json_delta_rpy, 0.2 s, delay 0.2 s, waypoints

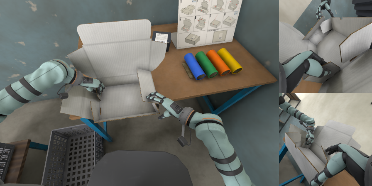R 348 -54 888, 26 57 -78, 68 47 56, 81, tips 13 -11 103, 20 91 103, 3 91 105. L 440 214 842, 1 0 -100, -31 95 -1, 0, tips 11 -34 105, 18 -42 105, 4 -45 104. Base. Head 2 50. Camera 139 1 1335, 53 2 -85, 3 -100 -1

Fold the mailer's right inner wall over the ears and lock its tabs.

{"right": {"position": {"x": 1.3, "y": 2.2, "z": -4.5}, "rotation": {"roll": -0.7, "pitch": 0.2, "yaw": -0.1}, "thumb": {"thumb_x": -0.1, "thumb_y": 0.0, "thumb_z": 0.1}, "index": {"index_x": -1.3, "index_y": -2.1, "index_z": 1.2}, "middle": {"middle_x": 0.3, "middle_y": -1.0, "middle_z": -0.1}}, "left": {"position": {"x": 0.3, "y": 1.6, "z": -9.4}, "rotation": {"roll": 0.0, "pitch": 0.5, "yaw": -0.2}, "thumb": {"thumb_x": 6.2, "thumb_y": -30.6, "thumb_z": -15.9}, "index": {"index_x": -2.6, "index_y": 19.7, "index_z": -10.4}, "middle": {"middle_x": 0.0, "middle_y": 6.9, "middle_z": -3.0}}, "base": {"forward": 0.1, "left": 0.0, "turn_left": 0.0}}
